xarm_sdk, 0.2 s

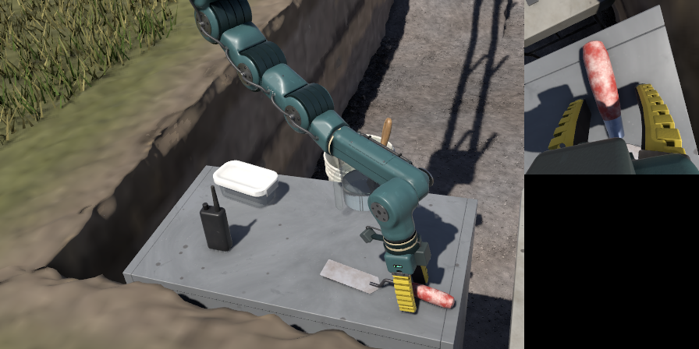R 507 -329 13, 21 -2 -98, -11 -99 0, 63. Base. Camera 640 -1179 938, -37 73 -57, 92 37 -13
arm.set_servo_cartesian([506.6, -328.9, 13.0, -179.8, -12.0, -6.4])
arm.set_gripper_position(581)
base.move(0.0, 0.0, 0.0)

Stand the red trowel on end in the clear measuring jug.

arm.set_gripper_position(212)
